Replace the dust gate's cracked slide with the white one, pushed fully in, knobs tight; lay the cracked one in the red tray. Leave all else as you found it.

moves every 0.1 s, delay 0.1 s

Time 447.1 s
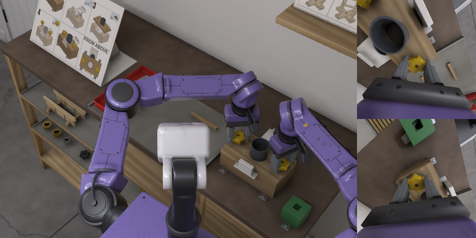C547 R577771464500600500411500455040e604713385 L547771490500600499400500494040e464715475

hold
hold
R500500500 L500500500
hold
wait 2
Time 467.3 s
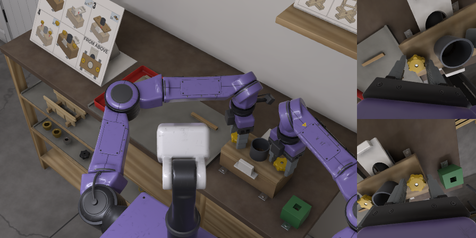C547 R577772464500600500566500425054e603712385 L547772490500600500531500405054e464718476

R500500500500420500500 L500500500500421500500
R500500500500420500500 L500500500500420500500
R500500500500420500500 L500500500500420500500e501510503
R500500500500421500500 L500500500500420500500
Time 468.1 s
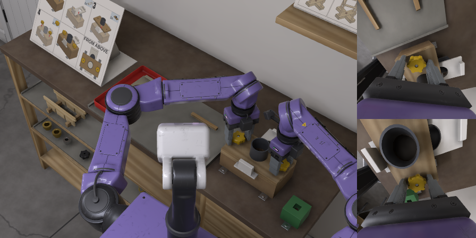C547 R577772464501600500568500574054e603711385 L547772490500600500591500541054e464723478

R500500500500439500500 L500500500500439500500
R500500500500462500500 L500500500500462500500
hold
R500500500500494500460 L500500500500494500460
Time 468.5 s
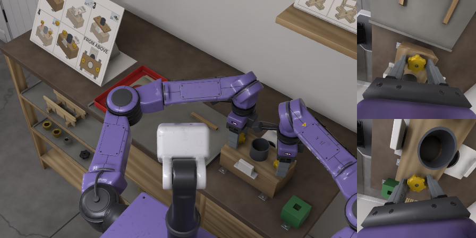C547 R577772464501600500512500599054e603711385 L547772490500600500551500586054e465725478

R500500500500498500460 L500500500500499500460
R500500499500500500460 L500500500500500500460
R500500499500500500490 L500500500500500500490
R500500499500502500490 L500500500500501500490
R500500499500519500490 L500500500500519500490
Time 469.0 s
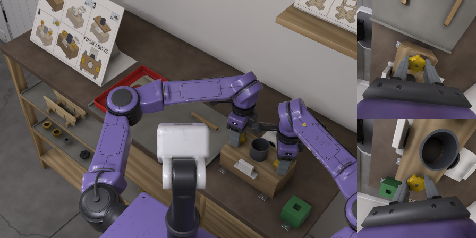C547 R577772464501600500509500600040e603711385 L547772490500600500548500588040e465725478

R500500499500542500500 L500500500500542500500
R500500499500562500500 L500500500500562500500
R500500499500574500500 L500500500500573500500
R500500499500578500500 L500500500500577500500
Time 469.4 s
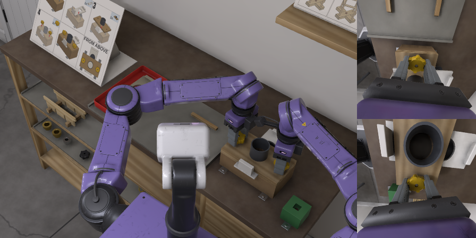C547 R577772465501600500556500583040e603711385 L547772490500600500585500553040e465723478

R500500499500580500500 L500500500500579500500
R500500499501580500500 L500500500500580500500
R500500499501581500500 L500500499500580500500
R500500498501581500500 L500500499500580500500
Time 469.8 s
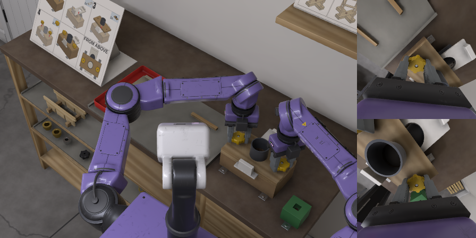C547 R577772465500600500597500524040e603712385 L547772490500600500599500483040e464721477

R499500498501581500500 L500500499500579500500e499496499
R499500498501580500500 L500500499500579500500
R499500498500580500500 L500500499499579500500
R499500499500580499500 L500500499499580500500
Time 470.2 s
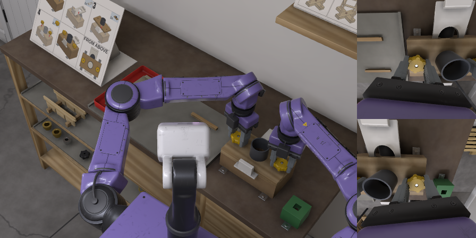C547 R577772465500600499583500444040e603712385 L547772490500600501553501415040e464719477

R499500499500581499500 L500500500499580500500
R499500499500581499500 L500500500499580500500
R499500499500581499500 L500500500499580500500
R499500499500580499500 L500500500499580500500
